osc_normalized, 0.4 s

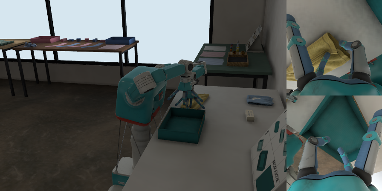R 381 -255 143, 0 -1 -100, 6 -100 1, 32, tips 0 -23 123, 97 0 108, 0 23 123, -96 0 109. L 367 -54 22, 0 1 -100, -9 -100 -1, 37, tips 0 25 123, 96 0 108, 0 -25 123, -91 0 113. Base. Camera 699 -1791 781, -33 88 -35, 94 34 -4

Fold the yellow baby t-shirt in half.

[0.000, 0.000, 0.000, 0.000, 0.000, 0.000, 0.49, 0.000, 0.000, 0.000, 0.000, 0.000, 0.000, 0.000, 0.000, 0.000, 0.000, 0.000, 0.000, -0.001, 0.004, -0.025, 0.000, 0.000, 0.000, 0.41, 0.000, 0.000, 0.000, 0.000, 0.000, 0.000, 0.000, 0.000, 0.000, 0.000, 0.000, 0.000, 0.000, 0.000, 0.000]
